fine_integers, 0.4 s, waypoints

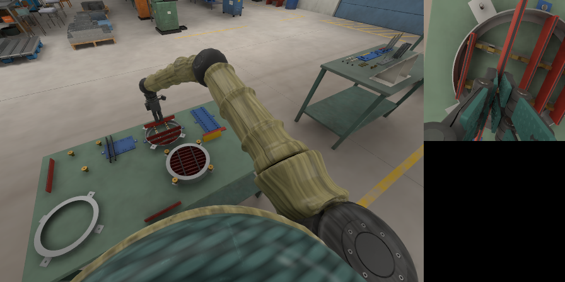R 965 -36 101, -1 0 -100, -99 -10 2, 5. Base. Camera 121 -31 776, 60 -27 -76, -41 -91 0
96519,-3622,10108,23223,-20984,-151,525,0,0,0

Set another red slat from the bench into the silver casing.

96853,-3526,8043,23162,-21225,-64,2,9,0,3
